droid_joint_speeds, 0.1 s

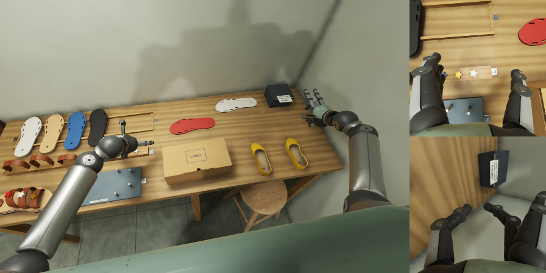R joints 13 29 27 62 -40 -29 17, 637 -595 930, 75 -6 -66, 66 -6 75, 22, tips 0 -21 145, 23 102 130, 0 19 147, -23 100 131. L joints 13 26 -25 90 -24 -54 135, 629 216 901, 58 -5 -81, -15 -99 -4, 126, tips 0 76 145, 23 -74 147, 0 -74 147, -23 -74 146. Torso joints 915. Base. Head -10 56. Camera 125 -14 1630, 55 -10 -83, -17 -99 0

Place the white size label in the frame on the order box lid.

[0.07, 0.01, -0.05, -0.11, 0.04, 0.02, -0.04, 0.82, 0.000, 0.000, 0.000, 0.000, 0.000, 0.000, 0.000, 0.000, 0.000, 0.000, 0.000, 0.000, 0.05, -0.03, -0.01, -0.09, 0.00, 0.02, -0.02, 0.00, 0.000, 0.000, 0.000, 0.000, 0.000, 0.000, 0.000, 0.000, 0.000, 0.000, 0.000, 0.000, 0.000, 0.044, -0.012, 0.02, 0.00, 0.00]
